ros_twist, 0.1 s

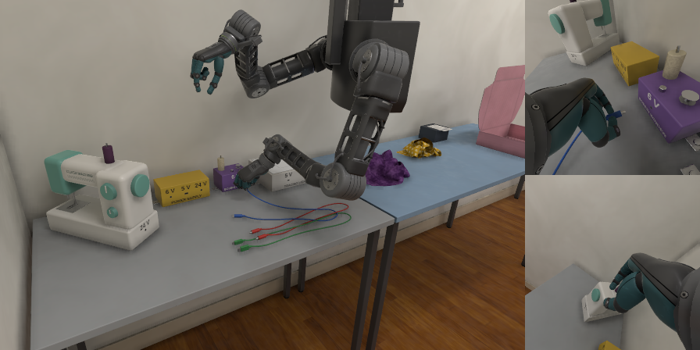R 519 147 1260, 22 13 -97, 84 48 25, 10, tips 15 29 125, 15 65 125, 6 44 75, -10 41 66. L 400 -51 843, 16 -33 -93, -90 -44 0, 0, tips 18 -35 106, 19 -55 108, 7 -45 63, -11 -42 56. Base. Camera 457 1187 1443, -9 -91 -40, -100 10 1

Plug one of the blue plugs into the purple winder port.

right_twist: {linear: {x: 0.000, y: 0.000, z: 0.000}, angular: {x: 0.00, y: 0.00, z: 0.00}}
right_gripper: {position: 0.010}
right_thumb: {thumb_x: 0.000, thumb_y: 0.000, thumb_z: 0.000}
right_index: {index_x: 0.000, index_y: 0.000, index_z: 0.000}
right_middle: {middle_x: 0.000, middle_y: 0.000, middle_z: 0.000}
right_ring: {ring_x: 0.000, ring_y: 0.000, ring_z: 0.000}
left_twist: {linear: {x: 0.016, y: -0.044, z: -0.059}, angular: {x: 0.03, y: -0.04, z: -0.08}}
left_gripper: {position: 0.000}
left_thumb: {thumb_x: 0.000, thumb_y: 0.000, thumb_z: 0.000}
left_index: {index_x: 0.000, index_y: 0.000, index_z: 0.000}
left_middle: {middle_x: 0.000, middle_y: 0.000, middle_z: 0.000}
left_ring: {ring_x: 0.000, ring_y: 0.000, ring_z: 0.000}
cmd_vel: {linear: {x: 0.000, y: 0.000}, angular: {z: 0.00}}
